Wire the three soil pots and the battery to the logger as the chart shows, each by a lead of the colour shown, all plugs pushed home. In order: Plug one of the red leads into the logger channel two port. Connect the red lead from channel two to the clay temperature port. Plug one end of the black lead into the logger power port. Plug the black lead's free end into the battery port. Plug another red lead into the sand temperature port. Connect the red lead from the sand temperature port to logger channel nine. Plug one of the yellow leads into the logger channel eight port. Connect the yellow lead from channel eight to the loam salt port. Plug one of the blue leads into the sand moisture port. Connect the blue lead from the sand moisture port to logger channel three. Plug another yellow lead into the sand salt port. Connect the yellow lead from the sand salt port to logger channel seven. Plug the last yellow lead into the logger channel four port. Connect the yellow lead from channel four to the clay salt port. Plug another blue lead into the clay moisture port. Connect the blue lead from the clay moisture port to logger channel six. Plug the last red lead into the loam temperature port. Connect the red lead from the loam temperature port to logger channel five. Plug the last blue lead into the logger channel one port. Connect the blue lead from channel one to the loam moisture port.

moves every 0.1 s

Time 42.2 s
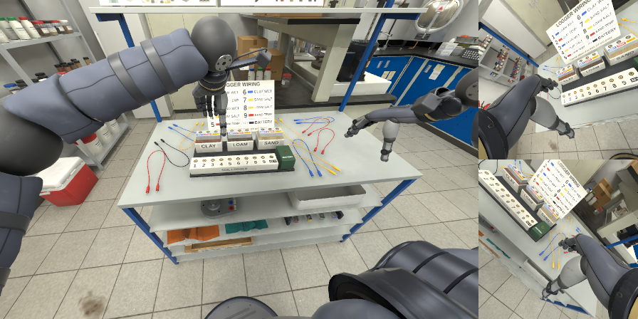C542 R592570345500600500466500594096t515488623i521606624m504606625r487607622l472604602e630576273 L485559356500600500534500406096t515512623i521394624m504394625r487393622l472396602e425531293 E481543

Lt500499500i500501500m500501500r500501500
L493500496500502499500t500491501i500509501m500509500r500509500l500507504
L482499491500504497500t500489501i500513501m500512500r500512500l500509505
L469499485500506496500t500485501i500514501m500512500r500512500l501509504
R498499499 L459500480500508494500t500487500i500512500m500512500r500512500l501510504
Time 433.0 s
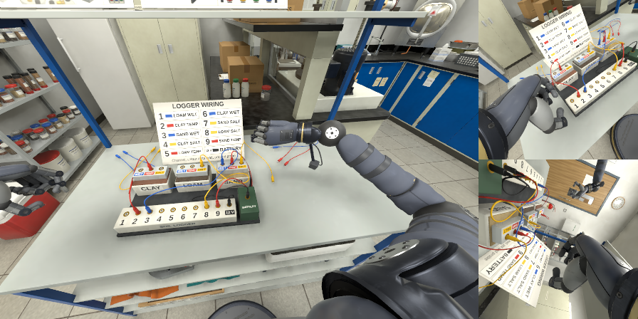C541 R517577373450531580414491450015t518526606i517568608m507543574r490540566l479539560e617585297 L389581305534594496487501401014t517473607i517432608m506457574r490459566l479461560e366550205 E478542

R515519509484506495500e507479503
R513520508484506495500
R512521507484505495500
R511522506484505495500
R510522506484506495500
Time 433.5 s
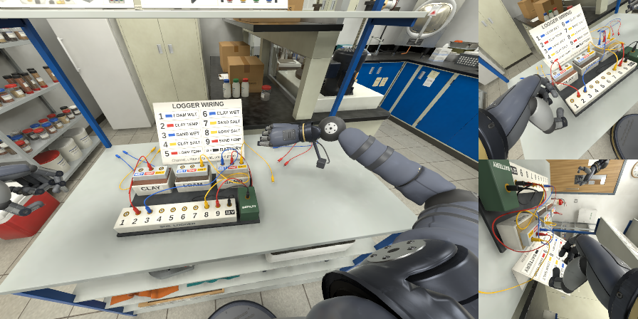C541 R526591377464562570408486465015t518526606i517568608m507543574r490540566l479539560e619578299 L389581305534594496487501401014t517473607i517432608m506457574r490459566l479461560e366550205 E478542

R509523506484506495500
R507524506484505495500
R507524506484505495500
R507524506484506494500
R506525505484506494500
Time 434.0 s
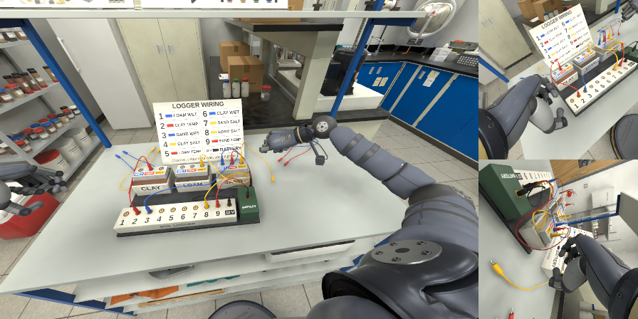C541 R531605380478584550403487479015t518526606i517568608m507543574r490540566l479539560e614580304 L389581305534594496487500401014t517473607i517432608m506457574r490459566l479461560e366550205 E478542

R506525505484505495500
R507525506484505495500
R506525506484506495500
R506526506484506495500
R506526506485505495500
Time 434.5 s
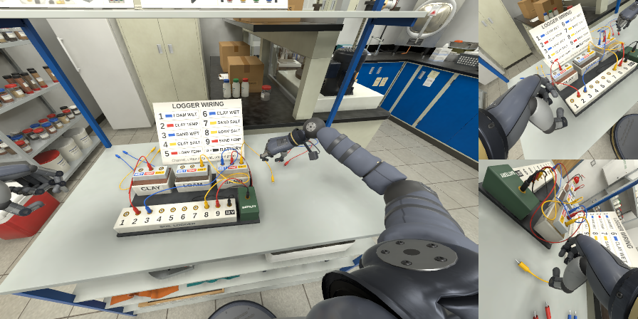C541 R535620382491597523401492493015t518526606i517568608m507543574r490540566l479539560e606585311 L389581305534594496487500401014t517473607i517432608m506457574r490459566l479461560e366550205 E478542

R506525506485505495500
R505522505487505495500
R504517503490504496500
R503511502493502497500
R502506502496501499500
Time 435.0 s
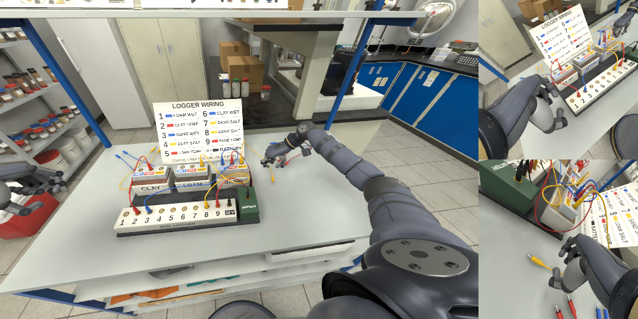C541 R538631384500600501400500502015t518526606i517568608m507543574r490540566l479539560e598588317 L389581305534594496487500401014t517473607i517432608m506457574r490459566l479461560e366550205 E478542

hold
R500500500
hold
hold
R500505493500501499500
R501510486501502499500
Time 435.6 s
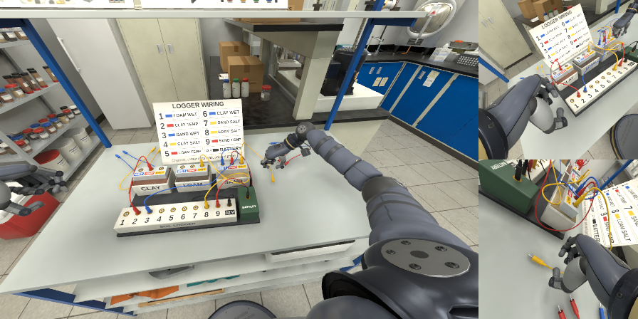C541 R538633383500600499400500503015t518526606i517568608m507543574r490540566l479539560e598588316 L389581305534594496487500401014t517473607i517432608m506457574r490459566l479461560e366550205 E478542

R501512483501503500500
R501511484
R501513490500501500500
R500515497
R499513500
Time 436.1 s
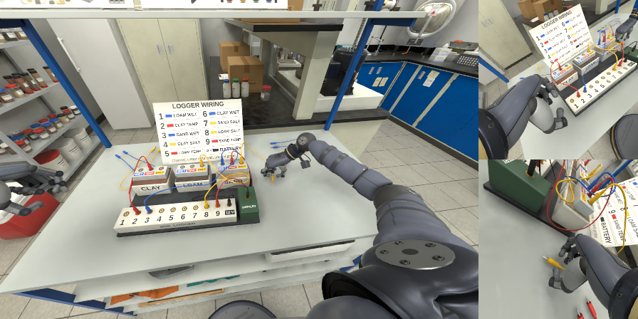C541 R539640377501600500400501506015t518526606i517568608m507543574r490540566l479539560e603590311 L389581305534594496487500401014t517473607i517432608m506457574r490459566l479461560e366550205 E478542

R499510500
R500506500
R500503500e501498500
R500501500
hold
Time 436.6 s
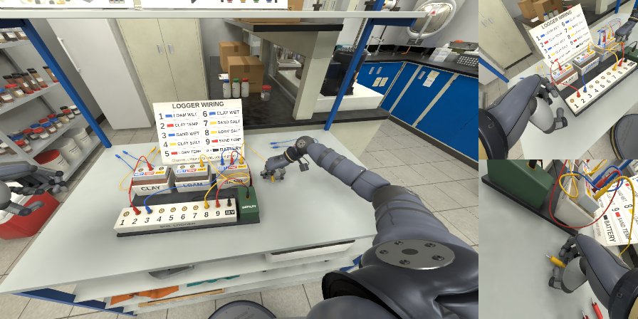C541 R538643377500600500400500506015t518526606i517568608m507543574r490540566l479539560e603591311 L389581305534594496487501401014t517473607i517432608m506457574r490459566l479461560e366550205 E478542

hold
R501502500500501500500t500505500i500495500
hold
hold
R500502500i500496501
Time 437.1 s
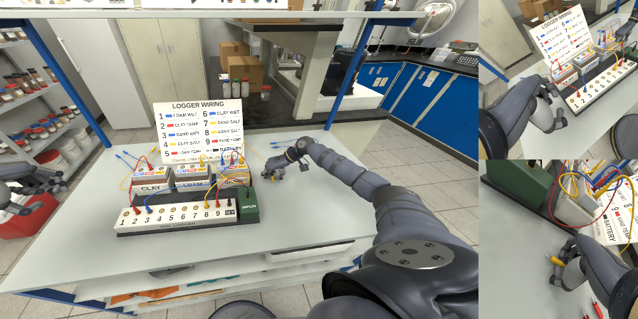C541 R539643377500600500400500507008t518531606i518563607m507543574r490540566l479539560e603591311 L389581305534594496487501401014t517473607i517432608m506457574r490459566l479461560e366550205 E478542

Rt500501500i500496501
Rt500502501i500496501
Rt500503500i501496500
Rt500504500i501495500
hold
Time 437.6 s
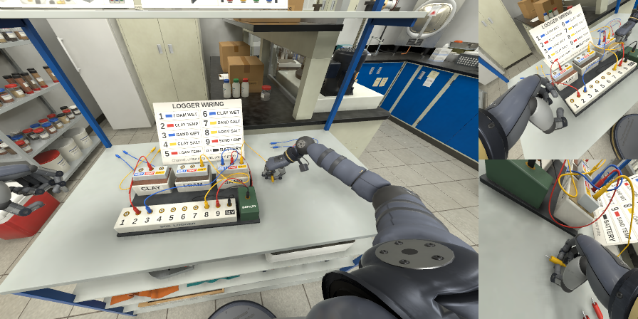C541 R538643377500600500400500507002t518534607i519557607m507543574r490540566l479539560e603591311 L389581305534594496487501401014t517473607i517432608m506457574r490459566l479461560e366550205 E478542

Rt500500499i500499500
Rt500504497i500497498m500500498r500500498l500500498
Rt501507496i501494496m500500497r500500497
Rt501508496i501493496m500500497l501500497
Rt501508497i501492497m500500497r500500497
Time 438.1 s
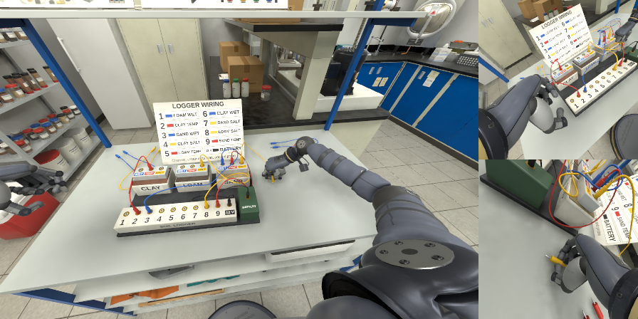C541 R538643377500600500400500507000t518535605i519557606m507543571r490540563l479539557e603591311 L389581305534594496487500401014t517473607i517432608m506457574r490459566l479461560e366550205 E478542

Rm500500497r500500497l501500497
Rm500500497
R501501499t501510495i502490495m500500497r500500497l500500498
R501497499t502516491i503485491m500500497l500500498
R500492500t502517490m500500497r500501497l500500498
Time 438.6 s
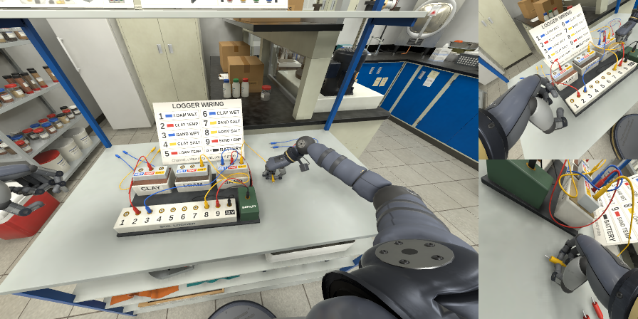C541 R539642376500600500400500507000t518535605i519556607m507543567r490540559l479540554e603590311 L389581305534594496487500401014t517473607i517432608m506457574r490459566l479461560e366550205 E478542

R499484500t502518490i503484490m500500497l500501498
R499477500
R498470500501501500500m500501498r499501499l500501499
R496464499502501500500
R495456499503501500500
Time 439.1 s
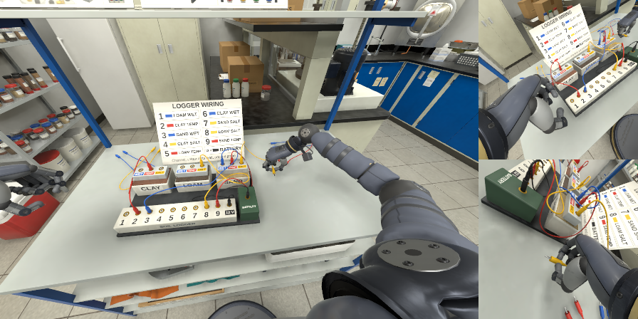C541 R537626376501600503400500508000t517536605i519556607m507544563r490541557l478541552e605586312 L389581305534594496487500401014t517473607i517432608m506457574r490459566l479461560e366550205 E478542

R494450498504501499500t503517491i503483489m500501499r500501499l500501499
R492448498504501499500
R491448498504501499500
R487450497505501498500
R481452496507502498500
